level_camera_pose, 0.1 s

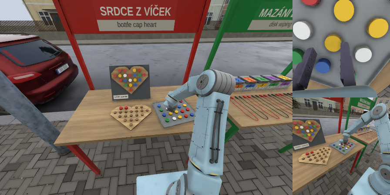R 228 602 580, 23 94 25, 77 -2 -64, 41. Base. Camera 658, 0 62 79, 100 0 0
R557650395523594525577498436041 B500500500

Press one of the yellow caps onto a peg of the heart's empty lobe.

R557651395
